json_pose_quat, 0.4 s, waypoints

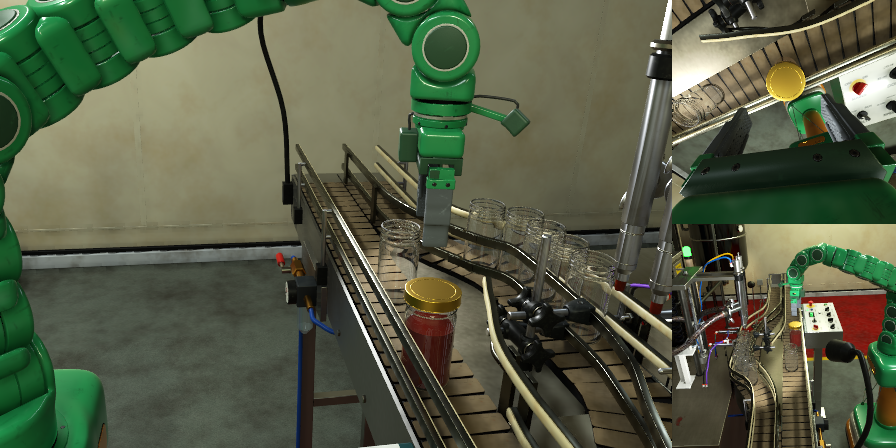R 601 8 228, 1 0 -100, -24 -97 -1, 94. Camera 333 -687 496, 19 92 -35, 98 -19 4
{"arm": {"position": [0.601, 0.008, 0.228], "rotation": [0.002, -0.992, 0.122, -0.007], "gripper": 0.094}}

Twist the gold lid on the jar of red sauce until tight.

{"done": true}
